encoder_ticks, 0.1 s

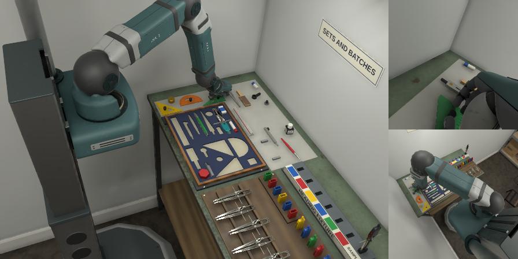R joints -28 72 93 -25 28, 574 303 832, -3 30 -95, 100 10 0, 10, tips 17 30 107, 18 65 108, 6 43 74. Torso joints 808. Base. Camera -33 -840 1893, 29 66 -70, 93 -38 3
1733,2871,3103,1760,2369,10,17,30,107,18,65,108,6,43,74,808,0,0,2048

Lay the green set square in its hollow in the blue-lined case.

1733,2882,3094,1756,2370,9,17,30,106,18,65,108,6,43,74,808,0,0,2048
